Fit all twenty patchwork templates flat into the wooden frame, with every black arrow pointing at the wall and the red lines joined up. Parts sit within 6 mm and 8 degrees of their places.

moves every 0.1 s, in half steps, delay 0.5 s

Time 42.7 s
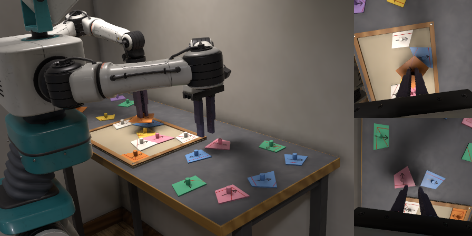C519 R515621545499600500422499437032e511552470 L458618591501600500573499568012e403536640

L469526489500458500500
L482532494502476501500
L492530498499490502500
L498524499500496500500
L500512500
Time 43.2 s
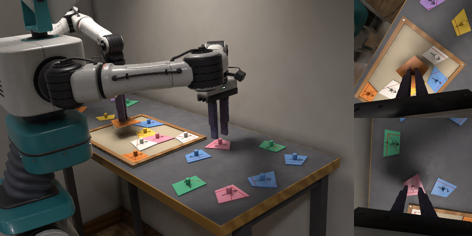C519 R524624547500600500423500436032e511554473 L442618586501600500508500600012e396532643

hold
hold
L500500500
R500502500
R502506501 L500502500
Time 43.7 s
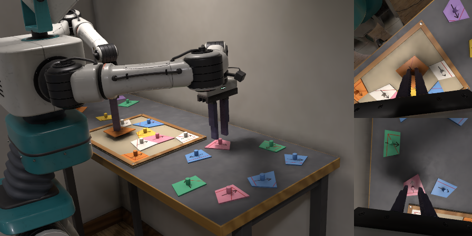C519 R524624547500600500423500437032e511553473 L437626584500600500486500599012e397535643

R503512502
R502516501 L500504500
R501518498 L500506500e500494500
R501516498 L500508500
R502512501 L500506500
R502510501 L497506501
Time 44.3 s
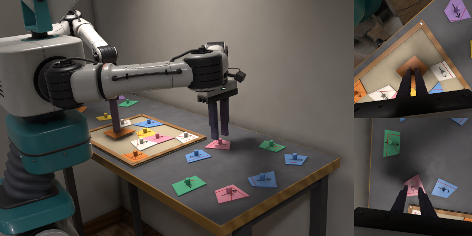C519 R524625547500600500423500437032e511554473 L437627584500600500486500599012e397536643

R500506500 L500504500
L500502500
hold
hold
hold
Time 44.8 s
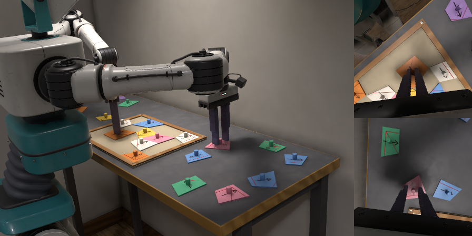C519 R525629547500600500423500437032e511556473 L437628584500600500486500599012e398535643

R500500500500500500468 L500502500500502500520
hold
hold
hold
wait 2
R500498500 L500496500
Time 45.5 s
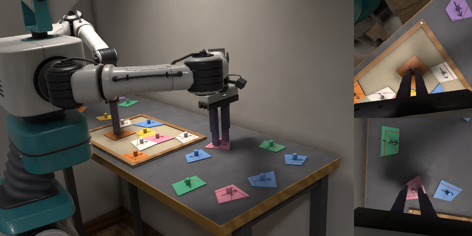C519 R525630547500600500423500437032e511556473 L437629584500600500486500599012e397536643

R500484500 L500486500
R497466501 L499476502
R487460502500494500500 L494472510500502500500
R473462503498488499500e499476502 L486472524500506500500
R447470509498478499500e499476506 L470478548500512500500
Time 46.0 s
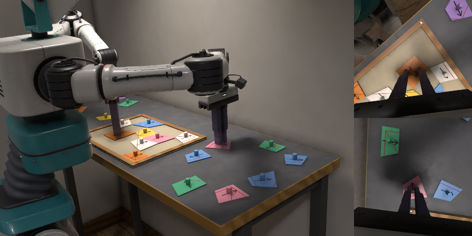C519 R525630547500600500423500437011e511556473 L437629584500600500486500599032e397536643

R424476512499468502500 L455486571500518500500
R404484514499460502500 L445492588500522500500
R392492516499454502500 L440496597502526501500
R389496517500452500500 L437498602502526501500e360540503
R389498517499452502500 L436500604502526501500e364544488
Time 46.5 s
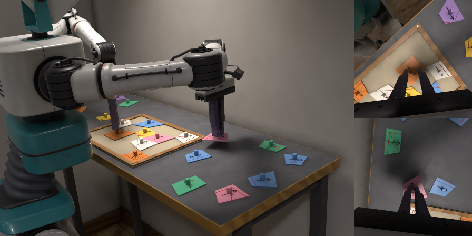C519 R522622548500600500426501433011e511552473 L435623587500600500489500599032e392533645

R386498518501452503500 L436502604502526501500
R387498516501452503500 L435502606501526503500
R389498517499452502500 L435500606502526504500
R389498517499452502500 L436500604503528502500
R387498516499452502500 L436500607503528502500
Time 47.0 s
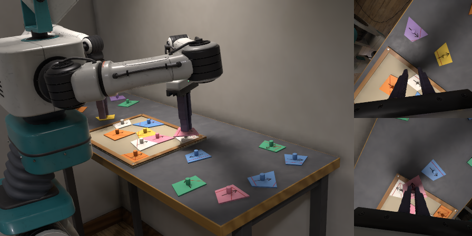C519 R495618552501600500457501410011e510549478 L420620611501600499510500599032e356542650

R390500515502454501500 L435500606502526501500
R404508514502460501500 L435502606502526501500e465528473
R421516512499466502500 L437504605503526502500e482526483
R447526509499476502500 L444508593503522502500e490514490
R469532505502486501500 L454512575503518502500
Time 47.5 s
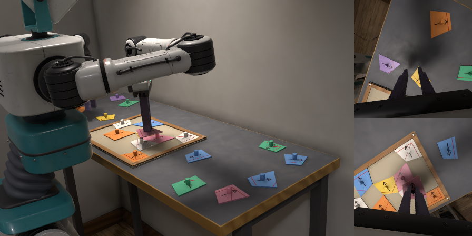C519 R464618556500600500503500400011e507548495 L403620639501600499535501594032e327556641

R486530501502494501500 L469516554503514502500
R496524500 L481516533502508501500
R500512500 L490510517
hold
L502500501502500501500
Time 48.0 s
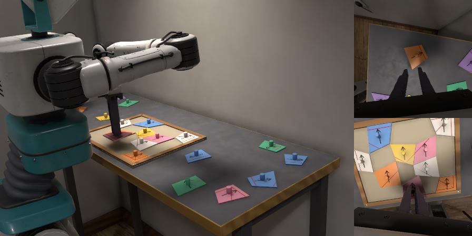C519 R440621560501600500538499407011e499550514 L386621667501600499557500582032e318564634

R500500500 L502500501
hold
R502502501 L500506500
R501502503 L500512500
R501504503 L499516502
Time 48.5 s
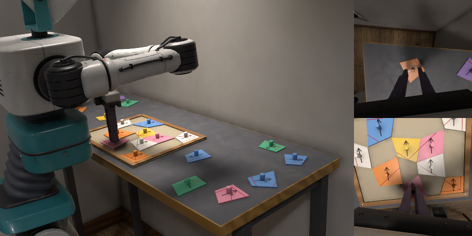C519 R438626560500600500540500408011e498553516 L381624675501600499562500578032e318563634

R500506500 L499518502
R500508500 L500516500
R500508500 L500512500
R498506499 L500508500
L500506500
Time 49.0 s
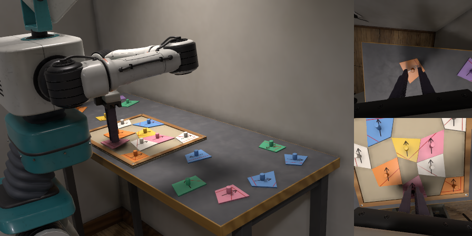C519 R438626560500600500540500408011e498553516 L381626675500600500563500578032e318563634

hold
hold
R500500500
hold
R500500500500500500521 L500500500500500500468
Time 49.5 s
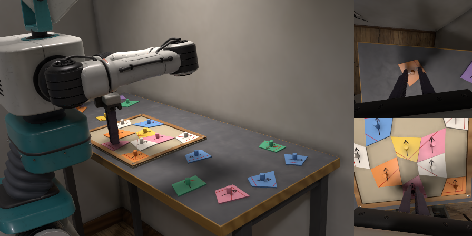C519 R438628560500600500540500408011e498554516 L381630675500600500563500578032e318563634

hold
hold
hold
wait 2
L500498500
R500488500 L500482500
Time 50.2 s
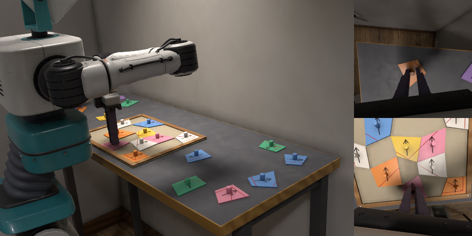C519 R438628560500600500540500408017e498554516 L381630675500600500563500578012e318563634

R501476498 L501466498
R508472493 L509462492500502500500
R521474484 L523462481500504500500
R542478471 L542468464500508500500
R560486456 L558478448499512502500
R575492446 L574486436499514502500
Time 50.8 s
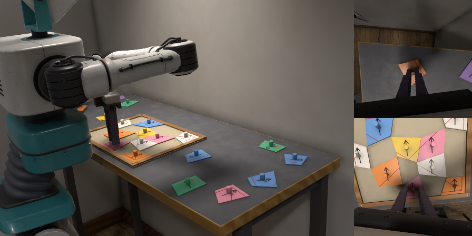C519 R438626560500600500540500408032e498553516 L381627675500600500563500578012e318563634

R585496440 L583492428500516500500
R587500437 L586496423498518499500
R587500437498502499500e517500385 L586498423498518499500
R587500437e507496384 L585498424499516497500e570460531
R587500437 L585500424499516497500
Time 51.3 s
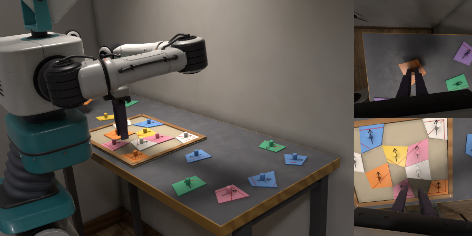C519 R449621552500600501540501408032e504550505 L391619666500600500568500573012e321560637

R587500437498502499500 L586498423498518499500
R590500436 L586498423498518499500
R590500436 L587498425499518497500e603458509
R587500437 L587498425499516497500
R587500437 L587496425498516499500
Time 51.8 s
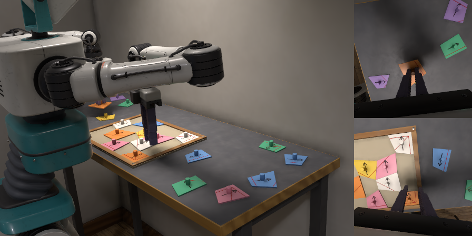C519 R473620535500600501539501408032e511550472 L415618644500600501579500561012e338550646

R589500438498502499500 L588498424498518499500
R589500438 L588498424499518497500
R587500437 L587498425499518497500e604484468
R587500437 L587500425499516497500e602488459
R587502437 L584502426498516499500e598498455
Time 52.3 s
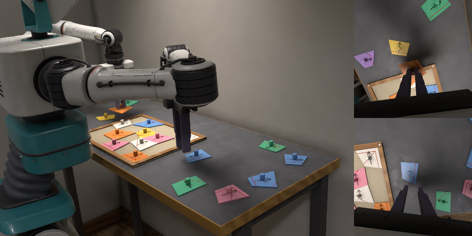C519 R498620517499600501538501408032e505553444 L439618623499600500588500547012e367538650

R587502437501502498500 L575508434498516499500
R585504440 L560516447501512498500
R574508448 L543524465501508498500
R562512457 L527530481499506497500
R545514470 L511530493
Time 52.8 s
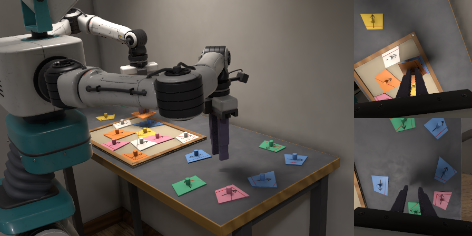C519 R522620499499600500538500407032e497554429 L463618601499600500595501532012e398534642

R526514483 L503524499
R511510493
R504504498498502499500 L499504502
hold
hold
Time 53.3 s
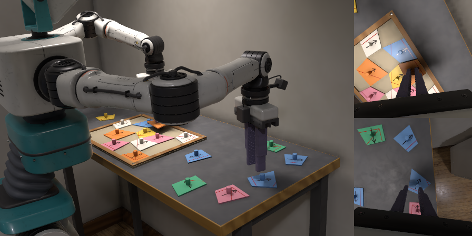C519 R542623484499600501537501407032e494555426 L475624590500600500597500523012e415538632

R499506502 L500500500
R500512500 L498502499
R500516500 L498506499
R500518500 L500506500
R502516501 L500506500
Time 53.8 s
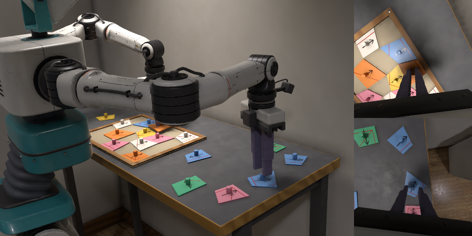C519 R545624483500600500536500407032e495556427 L475626590500600500597500523012e416539633

R502512501 L500508500
R500510500 L500508500
Re501494498 L499504502
R500502500
R500500500
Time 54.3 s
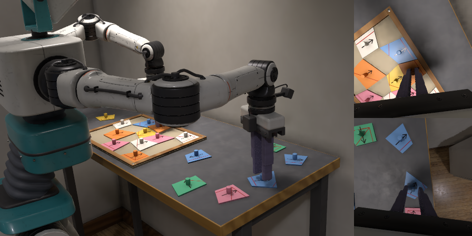C519 R545628483500600500536500407032e495556427 L475627590500600500597500523012e416540633

hold
R500500500
R500500500500500500468 L500502500500500500520
hold
hold
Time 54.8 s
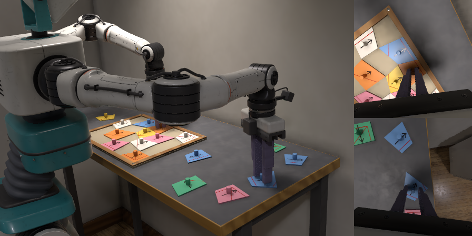C519 R545630483500600500536500407032e495556427 L475629590500600500597500523012e416540633

hold
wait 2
R500496500 L500496500
R500482500 L500486500
R499466502 L499476502
R489460507500498500500 L494472510
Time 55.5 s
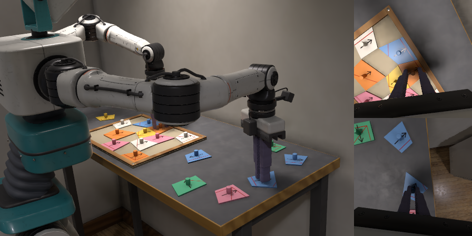C519 R545630483500600500536500407012e495556427 L475629590500600500597500523032e416541633

R477462517500494500500 L488472525
R455470530500492500500 L478476550
R434478543499490502500 L465484572500498500500
R417486556500486500500 L456492592e429494540
R407492562500484500500e507494511 L453496602
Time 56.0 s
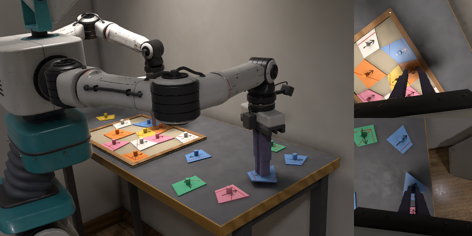C519 R545625483500600500536500407011e495555427 L475625591500600500597500523032e416539633

R403496564501484503500e512488519 L449498605
R402498566501482503500 L448500606
R403500564501482503500 L450502607501498503500
R403500564501484503500 L452500608
R403500564501484503500 L450500607
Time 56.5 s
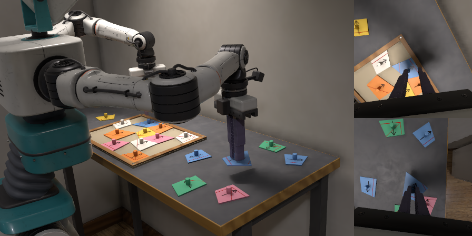C519 R528619494501600500546499411011e495554426 L466621610501600500597499524032e402537641

R402498566501484503500 L448500606e444508509
R402498566501484503500 L451502606e449504505
R405500565500482500500 L451500606
R405498565500482500500 L450500607502498501500
R403498564501484503500e515488619 L450500607
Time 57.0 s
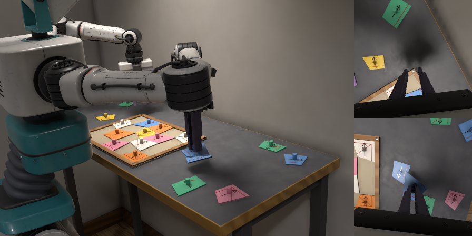C519 R501618512501600500559500420011e501552436 L452620639500600499597500524032e381540649

R403500564501484503500e506488621 L451500606
R406502564502484501500e493488625 L449500605
R417508556502486501500 L448502606502498501500
R432516546502488501500 L452504604
R453524533502492504500 L459506592
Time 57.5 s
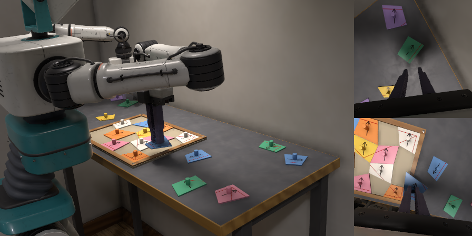C519 R474618531501600499572499430011e510550462 L438621669500600499597500525032e367543651

R473532519501496503500 L466512575
R489530507502498501500 L479516553
R497524501 L489516531
L496510514
R500504500
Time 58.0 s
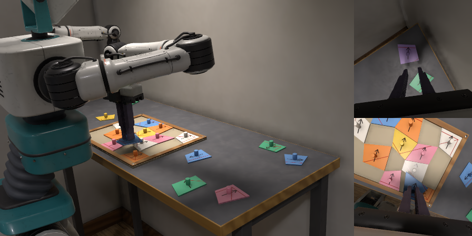C519 R451620546501600500580499441011e507548495 L424621698500600499597500526032e366547652

hold
hold
L500506500
R500502500 L500514500
R499504502 L500518500
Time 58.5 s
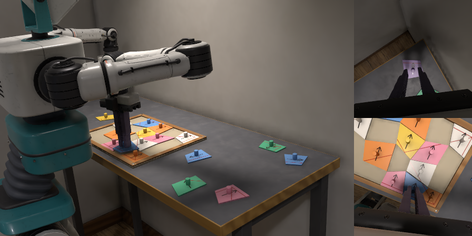C519 R449626547500600500581501442011e506552499 L420625709500600499597500526032e372550652

R499506502 L500518500
R502506501 L500514500
R503506499 L500512500
R501506498 L501510498
R498506499 L501506498
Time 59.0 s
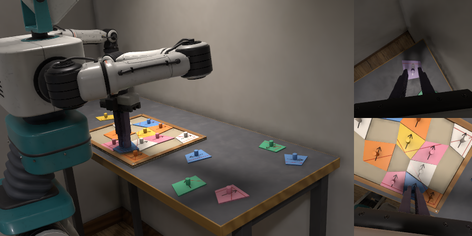C519 R448627547500600500581500442011e506552499 L420627709500600500597500526032e372550652

L500502500
hold
hold
R500500500500500500521 L500500500500498500468
hold
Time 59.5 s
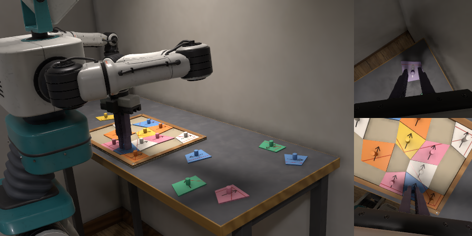C519 R449628547500600500581500442011e506553499 L420630708500600500597500526032e372552652

hold
hold
hold
hold
R500498500 L500498500
R500488500 L500484500
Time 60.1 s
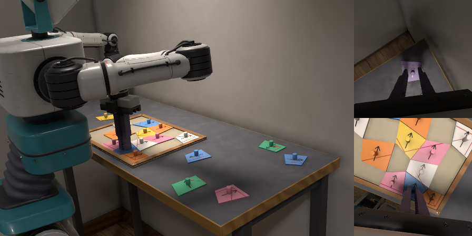C519 R448629547500600500581500442011e506554500 L420630709500600500596500527032e372552652

R503476499 L501466498
R507470495 L507460488500504500500
R511472488 L512462475500506500500e485474498
R525480477 L523468451500510500500
R536484465 L537476427498516499500
R546490457500498500500 L547486407498520499500
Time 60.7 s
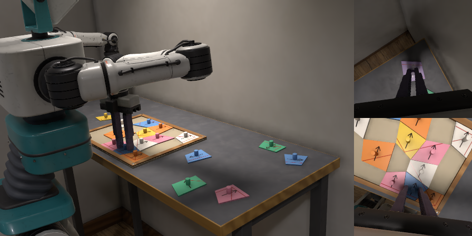C519 R448628547500600500581500442032e506553500 L420629709500600500596500527012e372551652

R549496452 L553494396500522500500
R549500447 L555498393499522502500
R549500447498498499500 L556498391497524501500e517486498
R547500446 L556498391498524499500
R545500445 L556498391498522499500
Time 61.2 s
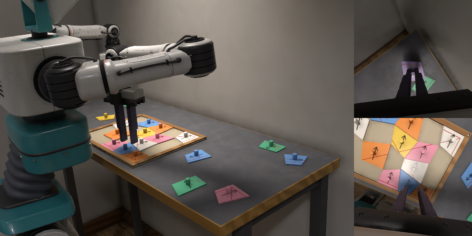C519 R454621542500600501581501442032e509550490 L425620698500600500598500518012e366546652

R545502445e486500409 L555498393497522501500
R545500445498498499500 L555498393497524501500
R544500444 L556500391498524499500e556484491
R543500442 L556500391498524499500
R541500441500498500500 L555498393498522499500
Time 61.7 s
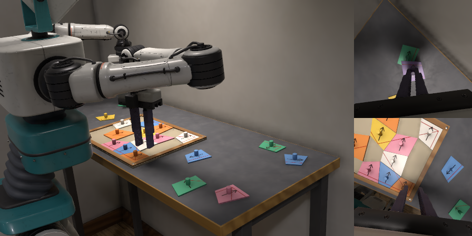C519 R467620528500600501582501443032e510551466 L440618668500600501600500496012e367543651

R540500442 L555498393498522499500
R538500441 L555498393498524499500
R539500440498498499500 L555498393498524499500e581486464
R539502437 L555498393500522500500
R536504438 L555498393500522500500
